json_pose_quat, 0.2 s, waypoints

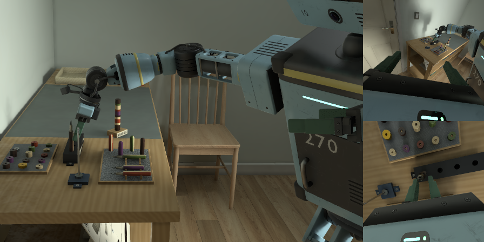R 401 -776 88, 27 -15 -95, -51 -86 -1, 25. L 406 110 392, 21 -95 -23, -98 -21 -5, 110. Base. Camera 1001 498 587, -61 -74 -30, -78 62 6
{"right": {"position": [0.401, -0.776, 0.088], "rotation": [0.038, 0.952, -0.263, 0.153], "gripper": 0.025}, "left": {"position": [0.406, 0.110, 0.392], "rotation": [0.375, 0.601, -0.506, 0.493], "gripper": 0.110}, "base": [0.000, 0.000, 0.000]}

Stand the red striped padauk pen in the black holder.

{"right": {"position": [0.383, -0.752, 0.093], "rotation": [0.024, 0.956, -0.263, 0.128]}, "left": {"position": [0.405, 0.109, 0.393]}}
